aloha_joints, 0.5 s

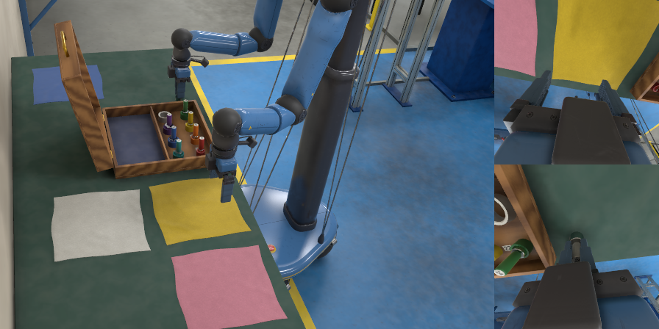R joints -6 -2 106 0 -103 6, 419 -180 45, 0 0 -100, 0 -100 0, 16. L joints 30 17 98 0 -115 -30, 466 435 132, 0 0 -100, 0 -100 0, 94. Torso joints 780. Base. Camera 893 1482 1162, -33 -69 -64, -93 34 11
[0.517, 0.293, 1.706, 0.000, -1.999, -0.517, 1.00, -0.103, -0.039, 1.846, 0.001, -1.805, 0.105, 0.18, 0.780, 0.000, 0.000, 0.000]

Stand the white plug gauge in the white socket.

[0.517, 0.294, 1.704, 0.000, -1.998, -0.517, 1.00, -0.124, 0.012, 1.960, 0.003, -1.969, 0.128, 0.01, 0.780, 0.000, 0.000, 0.000]
